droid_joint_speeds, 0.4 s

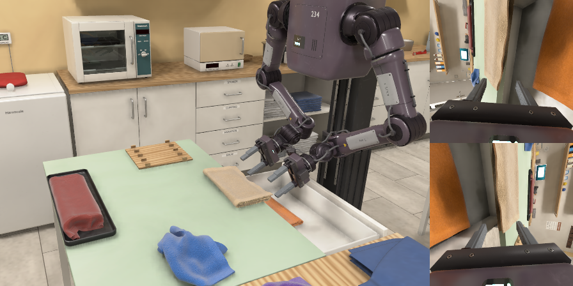R joints -8 28 -89 90 81 -17 -61, 273 -97 825, 89 -1 -45, 45 0 89, 65. L joints -11 27 -85 90 78 -14 -62, 274 88 824, 89 0 -45, -45 0 -89, 65. Torso joints 856. Base. Camera 1031 1100 1482, -43 -82 -38, -89 45 2

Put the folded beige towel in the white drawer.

[-0.18, -0.26, 0.42, -0.52, -0.17, 0.58, 0.21, 0.40, -0.16, -0.28, 0.41, -0.51, -0.17, 0.59, 0.18, 0.41, 0.000, 0.000, 0.000, 0.000]
